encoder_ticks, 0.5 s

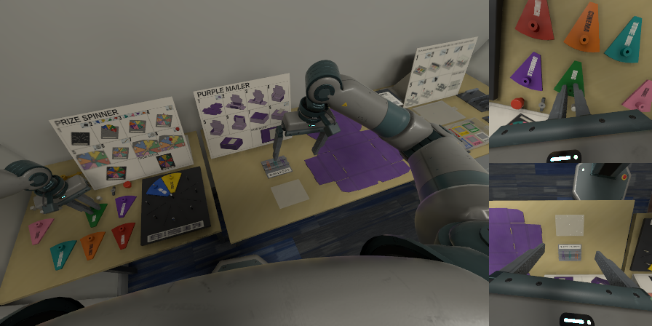R joints 53 46 -50 130 -103 115 -108, 463 -242 1019, 0 0 -100, 0 100 0, 128. L joints 79 73 -115 100 79 -55 62, 470 527 820, -1 0 -100, -52 85 0, 16. Torso joints 805. Base. Camera 125 -11 1518, 55 -9 -83, -17 -99 0
2649,2567,1484,3527,877,3351,825,128,2945,2880,736,3186,2949,1418,2757,16,805,0,0,2048

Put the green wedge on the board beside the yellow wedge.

2649,2566,1484,3527,877,3351,825,128,2997,2912,775,3250,2961,1327,2772,0,805,0,0,2048
